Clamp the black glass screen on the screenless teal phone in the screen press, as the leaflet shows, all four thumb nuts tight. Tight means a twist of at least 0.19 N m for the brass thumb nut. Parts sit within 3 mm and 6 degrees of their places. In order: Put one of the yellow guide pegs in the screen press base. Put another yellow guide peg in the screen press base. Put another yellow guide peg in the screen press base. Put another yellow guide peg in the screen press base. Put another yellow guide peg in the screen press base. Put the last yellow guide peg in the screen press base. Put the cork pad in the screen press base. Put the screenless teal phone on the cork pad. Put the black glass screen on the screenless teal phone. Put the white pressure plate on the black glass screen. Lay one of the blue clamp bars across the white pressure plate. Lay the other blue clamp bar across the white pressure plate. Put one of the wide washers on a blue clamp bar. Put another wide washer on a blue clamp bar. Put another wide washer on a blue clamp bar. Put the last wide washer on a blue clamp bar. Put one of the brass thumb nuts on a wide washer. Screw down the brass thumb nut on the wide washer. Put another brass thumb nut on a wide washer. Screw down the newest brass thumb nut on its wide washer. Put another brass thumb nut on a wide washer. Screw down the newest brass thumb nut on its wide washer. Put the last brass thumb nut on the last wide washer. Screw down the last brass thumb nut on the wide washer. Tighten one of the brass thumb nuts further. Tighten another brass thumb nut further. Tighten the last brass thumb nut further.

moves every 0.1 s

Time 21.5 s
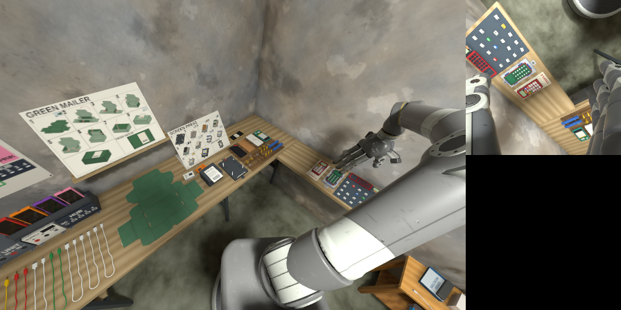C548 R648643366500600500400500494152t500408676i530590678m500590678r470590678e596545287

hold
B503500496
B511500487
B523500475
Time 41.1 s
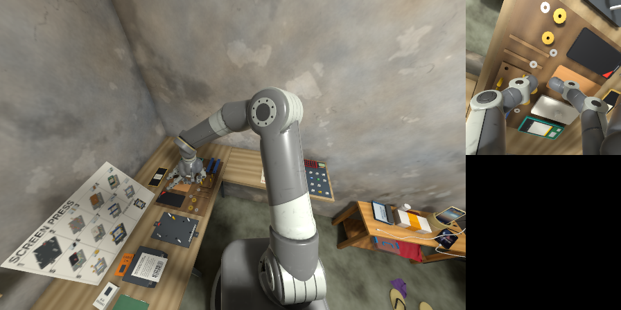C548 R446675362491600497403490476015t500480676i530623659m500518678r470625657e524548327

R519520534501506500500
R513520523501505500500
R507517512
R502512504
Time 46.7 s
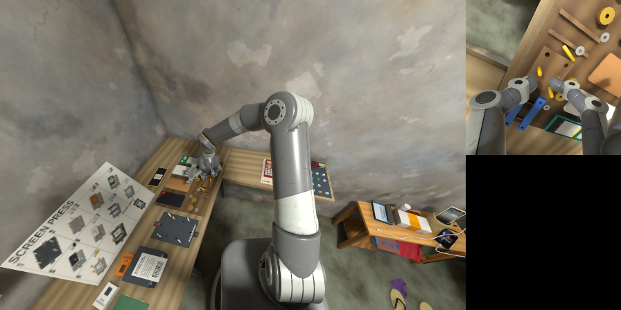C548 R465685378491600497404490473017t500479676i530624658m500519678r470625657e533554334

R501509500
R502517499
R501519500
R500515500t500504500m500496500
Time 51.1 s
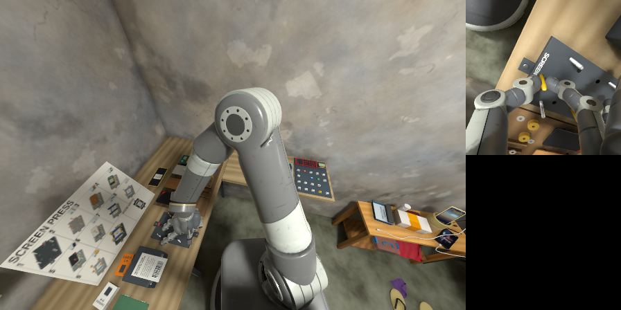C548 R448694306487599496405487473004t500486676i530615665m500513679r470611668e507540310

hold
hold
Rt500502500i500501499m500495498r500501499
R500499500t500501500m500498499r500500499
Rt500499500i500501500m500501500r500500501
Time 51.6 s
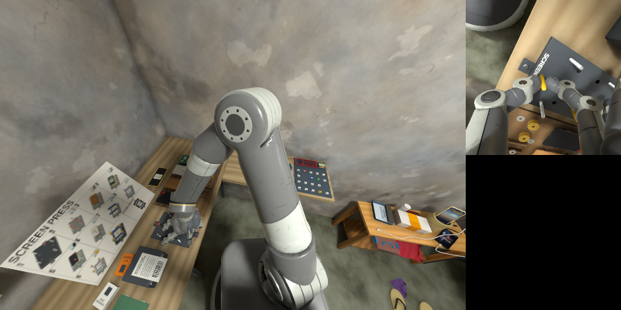C548 R448694306487599496405487473004t500485676i530613666m500513679r470611668e507540310

Rt500498500m500502500
Rt500497500m500503500
Rt500495500i500501499m500504500
Rt500497500i500503498m500504500r500503498
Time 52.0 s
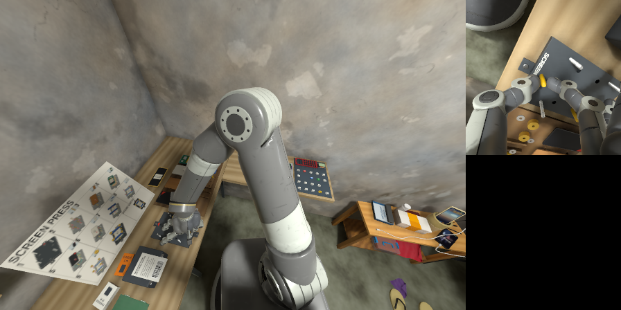C548 R448694306487599496405487473010t500482676i530615665m500516679r470611668e507540310

Ri500506495r500508494
Ri500507494m500501500r500510492
R501494501t500499500i500505495r500510492
R501485502i500505496r500507494
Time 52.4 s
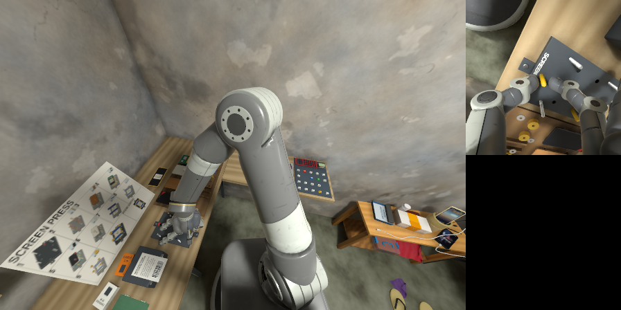C548 R448693306487599496405487473014t500481676i530618663m500518679r470618662e508539310

R501479513500501500500
R502478529500502500500t500499500i500505496
R504482545500504499500i500504496r500503497
R505487555500505499500i500503497
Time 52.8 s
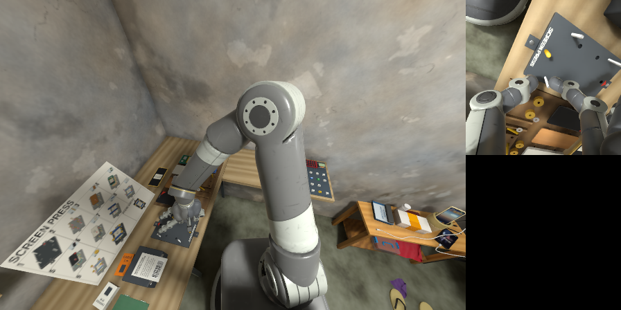C548 R449683318487599497404487476015t500480676i530623659m500518679r470622660e518537311

R505491558500505499500
R505494559500505499500r500504496
R505496559500505499500e512514523
R505498560501505499500e509516523
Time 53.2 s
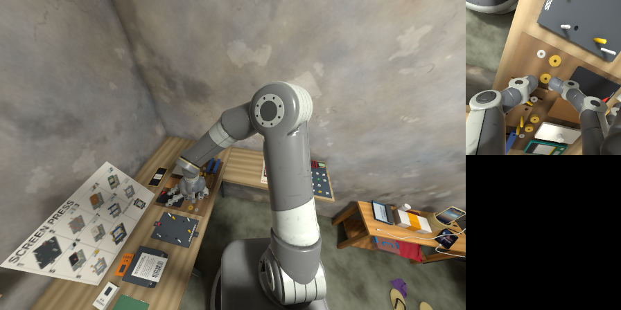C548 R451680344489599497402488484016t500479676i530624657m500518679r470622660e525543321

R505500559501505499500r500504496
R505502558501504499500
R505504554501504499500
R504506547501504499500
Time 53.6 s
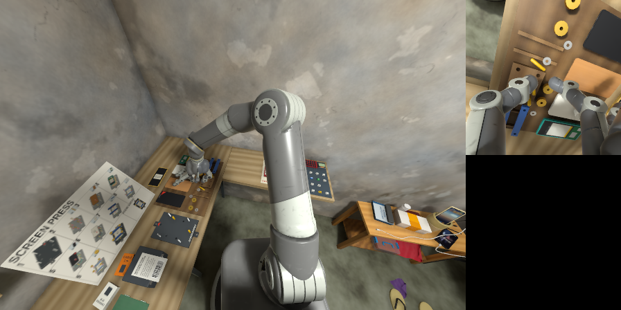C548 R453681370490599498401490490016t500479676i530625657m500518679r470622660e526551331

R503508534501503500500
R502508521501502500500
R501506510
R500502503
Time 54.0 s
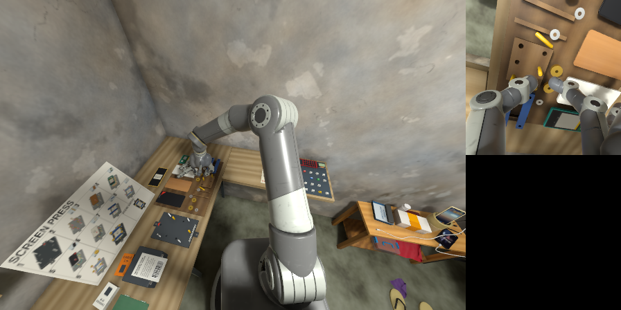C548 R454685381490600498401490494016t500479676i530625657m500518679r470622660e525557336

R500500500
R500499499501500500500
R500500499
hold
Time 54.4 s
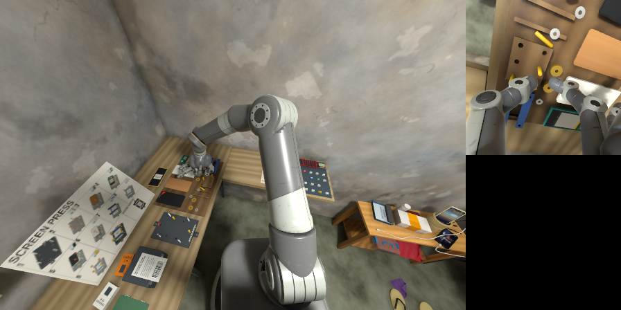C548 R454685381490600499401490493016t500479676i530625657m500518679r470622660e525557336

R500507500
R501516499
R501519499
R501516500t500502500m500497500r500503497
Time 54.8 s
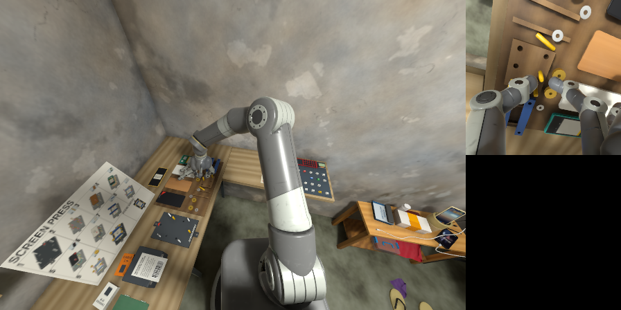C548 R454689380491600499401491494016t500479676i530625657m500518679r470622660e524559337

R500511500t500506500m500493500
hold
R500501500t500506500m500493499
Rt500506500m500493499
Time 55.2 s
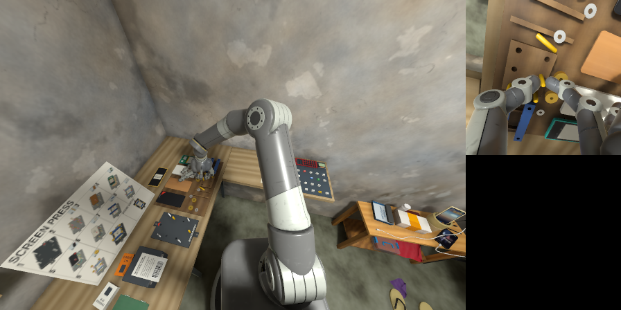C548 R454693380490600499401490494005t500484676i530625657m500513679r470621660e523561338

Rt500503499i500498501m500494498r500503497
Ri500494505m500494497r500500499
R500501500t500502498i500493506r500498501
Rr500499501
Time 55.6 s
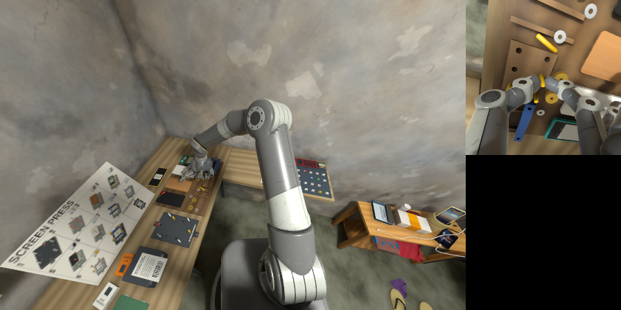C548 R454693380490600499401490494004t500484676i530620661m500511678r470617664e523561338

Ri500495504m500496498r500502498
Rt500501500i500499500m500498500r500502498
R500499500t500500501i500503497m500501500
Rt500498500m500502500
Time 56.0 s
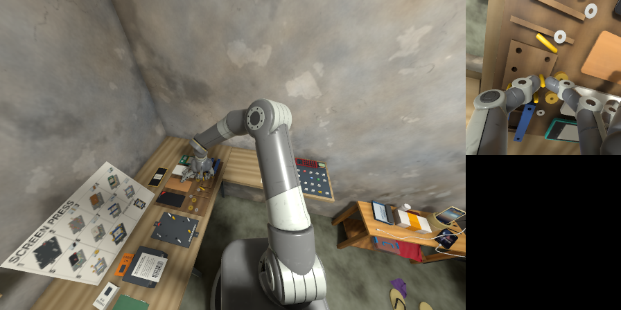C548 R454693380490600499401490494005t500484676i530617663m500512679r470613667e523561338

Rt500497500m500503500
Rt500496500m500504500r500505496
Rt500495500i500502499m500506500r500508494
Rt500497500i500503498m500504500r500510492
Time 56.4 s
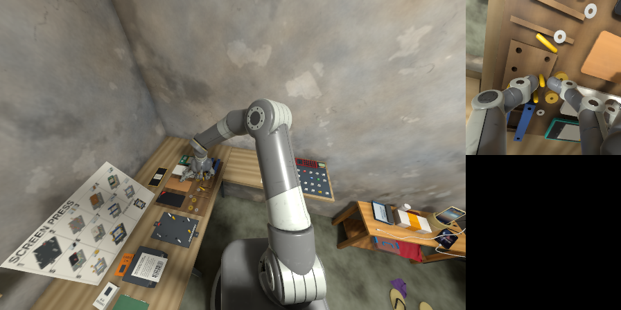C548 R454693380490600499401490494013t500480677i530620660m500516679r470613666e523561338

R500494500t500499499i500503498
R500485500i500502498
R501480500i500502498r500505496
R501482500m500500499r500505496
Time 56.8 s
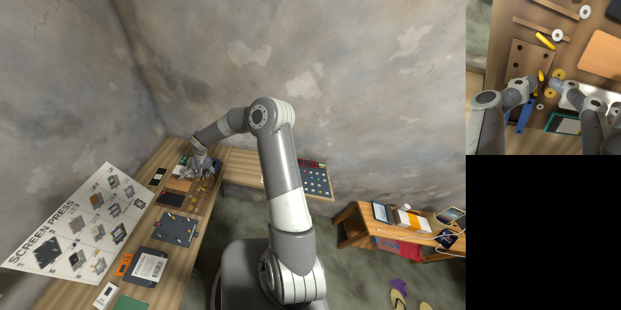C548 R454689380490600500401490494016t500479676i530623658m500519679r470620661e525558336

R500488500
hold
R500499500r500502498
hold
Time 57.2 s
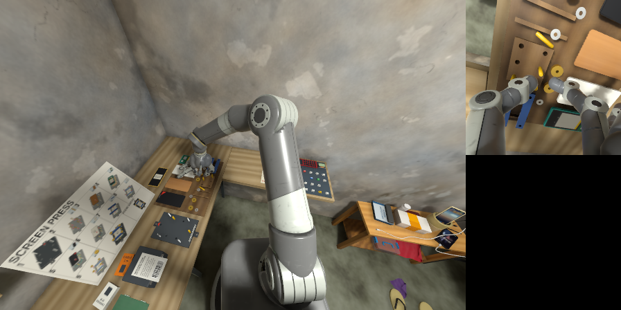C548 R454685380490600499401490494016t500479676i530624657m500518678r470623659e525556335

hold
R500510500
R500519500
R499520500
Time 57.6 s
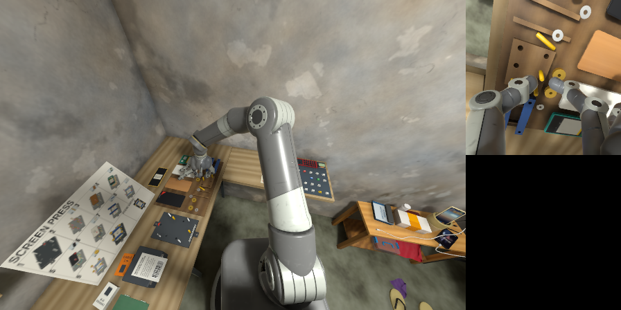C548 R454690380491600499401491494016t500479676i530625657m500518678r470623659e524559337

R499515500t500504500m500497500r500502498
R500508500m500496500
R501503500t500504500
Rt500505500m500496500
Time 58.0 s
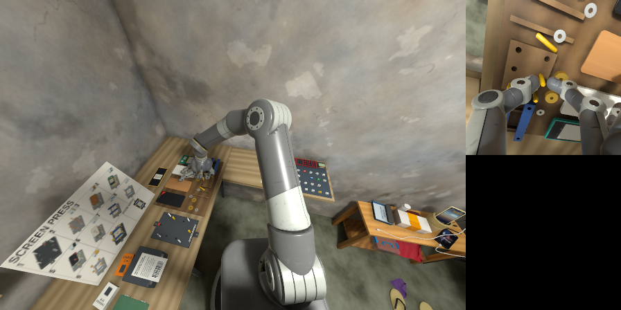C548 R454693380491600499401490494009t500483676i530625657m500515678r470622659e523561338

Rm500496500
R500500500t500504500m500496500
Rt500501500m500499500
Rt500502499i500496504m500496498r500500499
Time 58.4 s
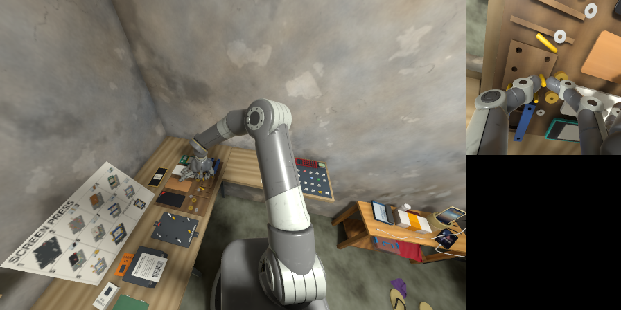C548 R454693380490600499401490494005t500485676i530625657m500514678r470622659e523561338

Ri500494505r500498502
Rt500504499i500493506m500495498r500497502
R500495500i500492506r500499501
R500489500i500493506r500499500
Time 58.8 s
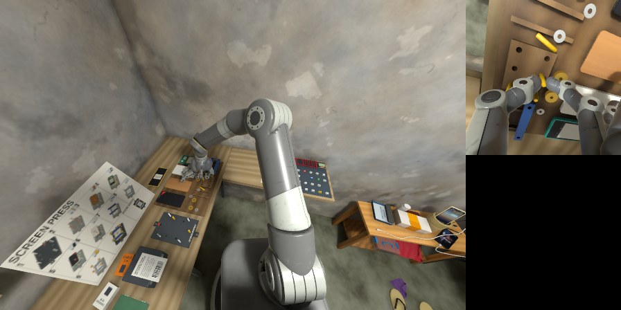C548 R454692380490600499401490493004t500486676i530616664m500513678r470616665e523560338

R499483498500501500500i500494505r500501499
R497479492500503500500
R490480478500507500500i500501499r500496503e499483485
R484483463500512500500
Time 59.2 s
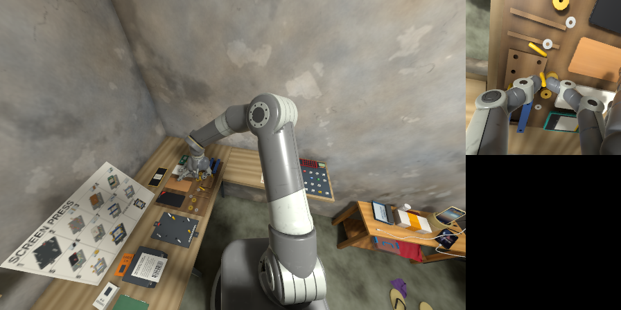C548 R451683373490600501401490502004t500486676i530613667m500513678r470615665e524554333

R480488454500516500500
R477492449499517500500i500499500
R477495447499517500500
R477497447500518500500i500497502
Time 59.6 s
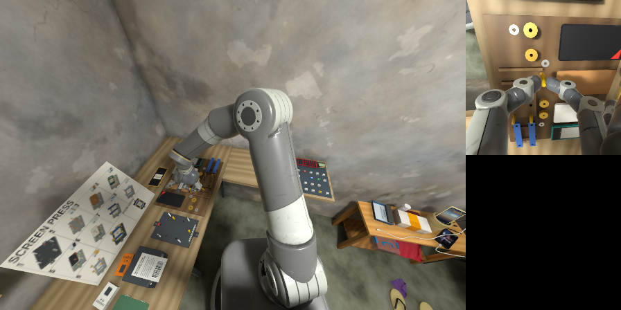C548 R441680351490599503405490528004t500486676i530613666m500513678r470613667e515545321

R477498446500518500500
R477500446499518500500
R477502447499518500500
R477504448500518500500
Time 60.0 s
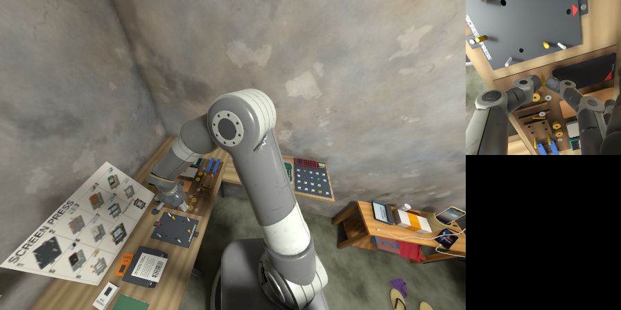C548 R431681327492600505416490554004t500486676i530611667m500513678r470612667e504540308

R477506448500517500500
R478509449499517500500
R481512455499515500500
R484514464500512500500
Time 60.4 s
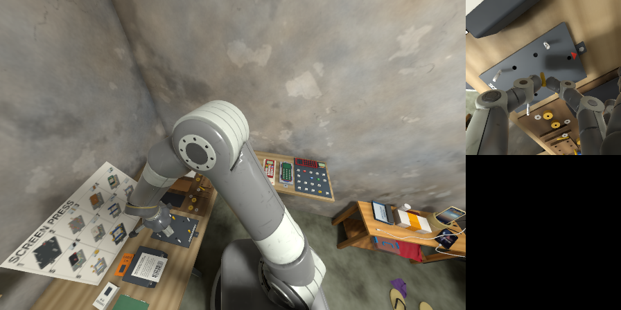C548 R422685306494600507432491573004t500486676i530611667m500513678r470612667e492541297

R490514477500507500500
R495513489500503501500
R499508496500502501500
hold
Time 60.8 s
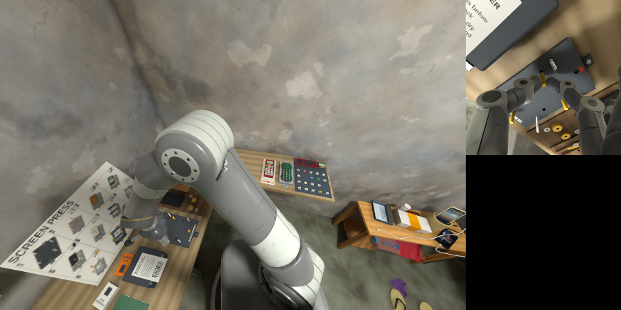C548 R420690301494600507436490577004t500486676i530611667m500513678r470612667e485543294

R500499500
hold
hold
hold
R501502500
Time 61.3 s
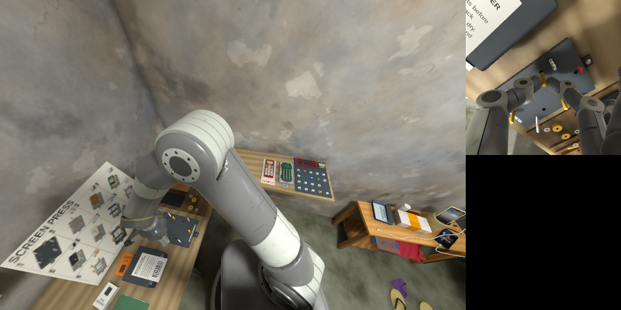C548 R420690301494600507436490577004t500486676i530611667m500513678r470612667e486543294

R501505500
R500507500
R500506500
R500505499
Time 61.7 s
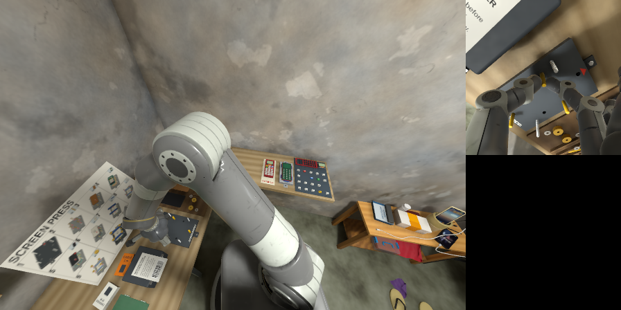C548 R420692301494600507436490577004t500486676i530611667m500513678r470612667e484544294

R500505499
R500503500
hold
hold
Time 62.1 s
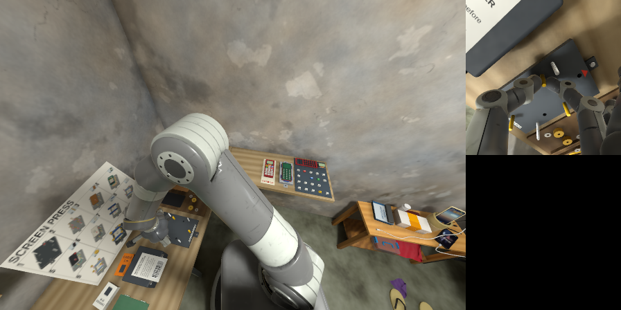C548 R420694301494600507436490577004t500486676i530611667m500513678r470612667e483545294

hold
Rt500502499i500499500m500497499
Rt500501500i500499500m500499500
Rt500499500i500501500m500501500
Rt500498500i500501500m500502500
Rt500496500m500503500
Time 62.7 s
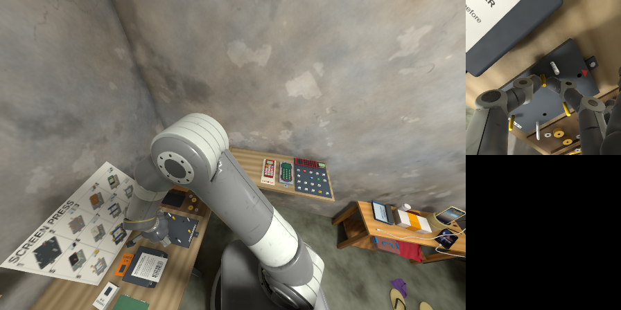C548 R420693301494600507436490577007t500485676i530612667m500515678r470612667e483545294

Rt500495500m500504500
Ri500503498m500503500r500503498
Ri500508494r500507494
R500498500t500498500i500510492r500509493
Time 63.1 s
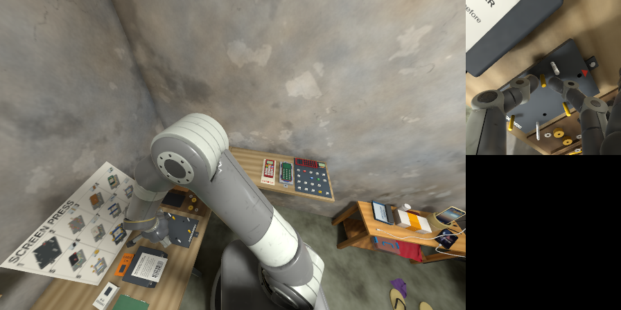C548 R420694301494600507436490577014t500480676i530614666m500518678r470615665e483545294

R501491500i500509492r500508493
R501482502i500507494r500506495
R505477510
R510475522r500502498e524489510
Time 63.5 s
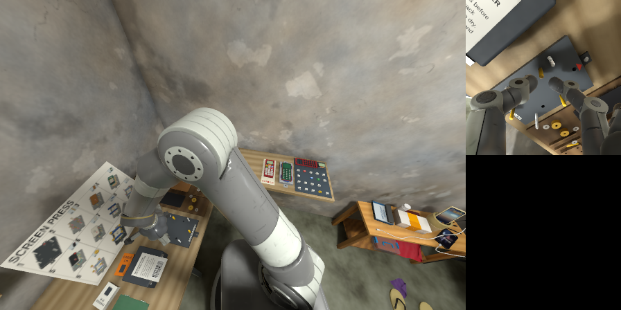C548 R420688302493600507436490577016t500479676i530623658m500518678r470623658e488541294

R515478537r500501499e527491516
R519483548e525494517
R522488552
R522492552
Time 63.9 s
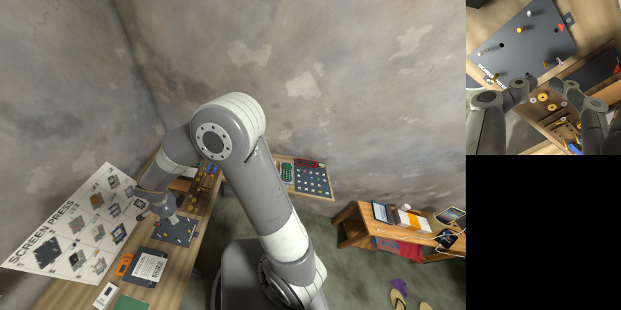C548 R429679322493600507436490576016t500479676i530624657m500518678r470624657e500538301

R522495553
R522496554
R523498554
R523499554
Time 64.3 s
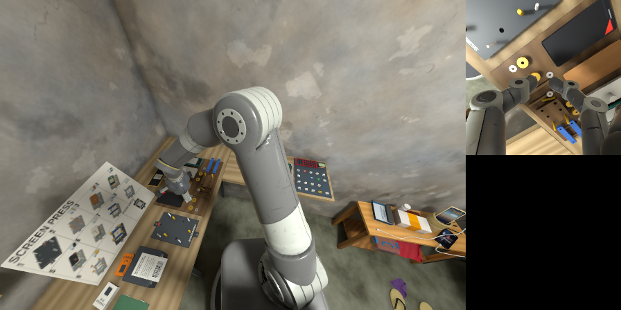C548 R439677346493600507436491576016t500479676i530624657m500518678r470624657e507540310

R522501554
R522503553
R522504553
R521506551
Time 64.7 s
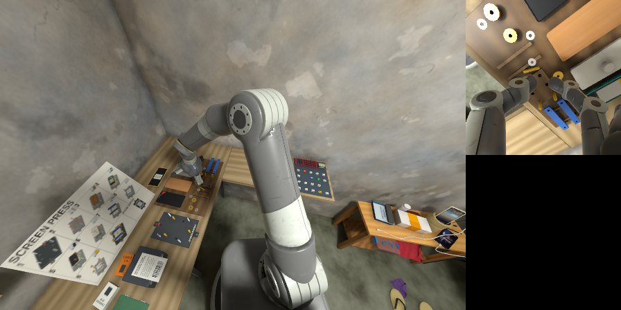C548 R447678368494600507436491577016t500479676i530624657m500518678r470624657e513545320

R519510546
R516512538
R511512525
R506511513
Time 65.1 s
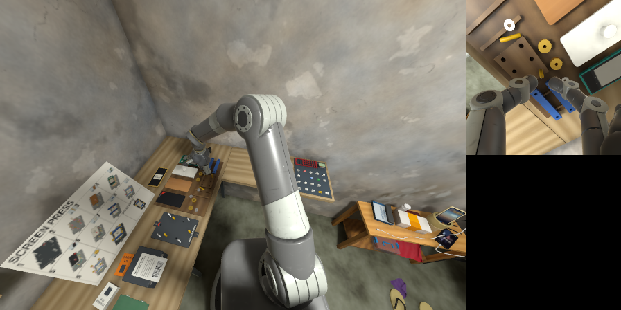C548 R455683387494600506436491577016t500479676i530624657m500518678r470624657e515553329

R502506505
hold
hold
hold
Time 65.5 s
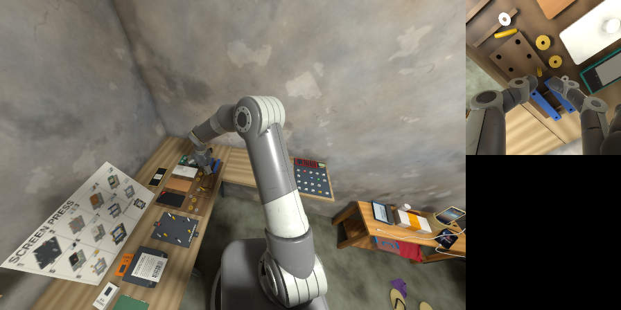C548 R455685389494600507436490577016t500479676i530624657m500518678r470624657e515554330

hold
R501510499
R502518499
R501519500
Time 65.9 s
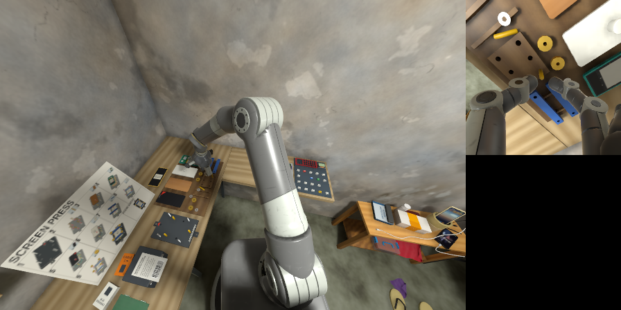C548 R456689388494600507436490577016t500479676i530624657m500518678r470624657e514555332

R500515500t500505500m500496500
R500509499t500506500m500495500
Rt500506500m500495500
R500501500t500506500m500495500
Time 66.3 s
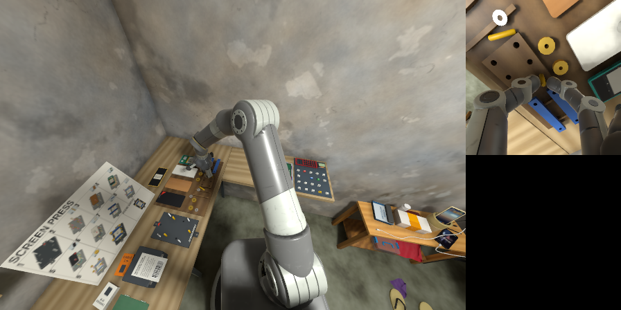C548 R456693388494600507436490577007t500484676i530624657m500514678r470624657e513558333

Rt500506500m500495500
Rt500503499m500497499
Rt500503498i500495504m500495497r500495504
Ri500493506r500493506
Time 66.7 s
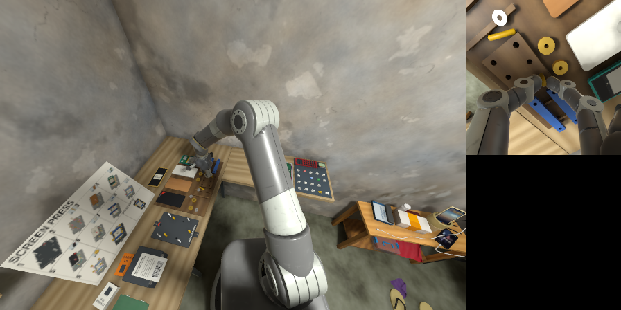C548 R456693389494600507436490577004t500486677i530624658m500514679r470624658e513558333

Ri500493506r500492506
R500499500i500492506r500493505
R500495500r500493505
R500489500
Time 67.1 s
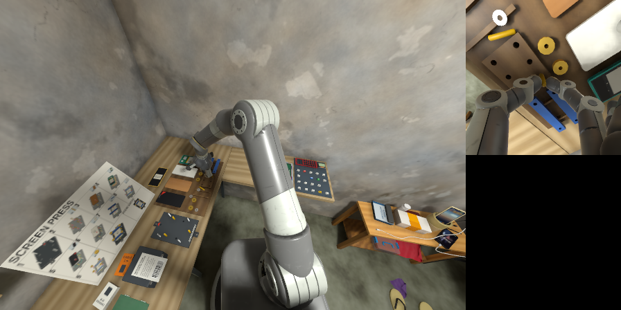C548 R456693388494600507436490577004t500486676i530615665m500513678r470615664e514557333

R500479499i500497502
R498471495
R494470480
R490474464e502476476
